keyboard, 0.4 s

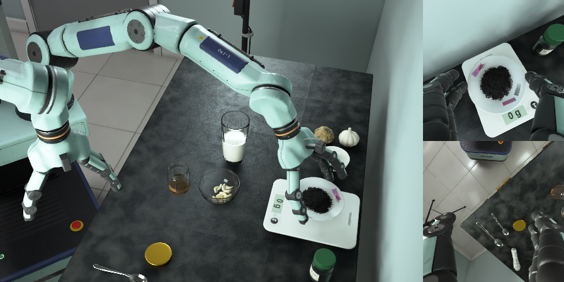R -287 809 678, 0 100 0, 87 0 49, 152, tips 0 -92 177, 15 90 178, -15 90 178. L 259 922 780, 46 84 -29, -61 6 -79, 131, tips 0 78 178, 15 -83 178, -15 -67 180. Camera 999, 0 69 72, 100 0 0

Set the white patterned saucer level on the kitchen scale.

L> d10 f21 s8 x15
